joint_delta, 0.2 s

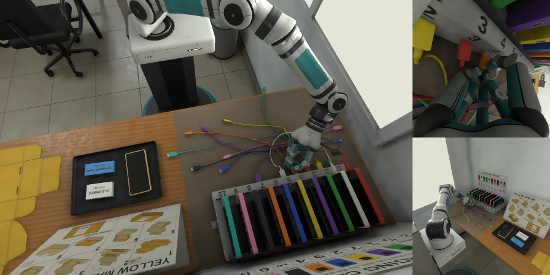R joints -49 67 59 127 -68 15, 653 396 846, 55 -50 -67, -54 -82 18, 1, tips 0 -9 150, 27 -7 142, 7 0 149, 0 9 150, -5 0 149. Torso joints 654. Base. Camera 803 66 1599, -38 6 -92, 20 98 -2

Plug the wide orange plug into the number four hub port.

R503504490500500493519t500520488i498499500m481483485r512474484l523506486 B500500500
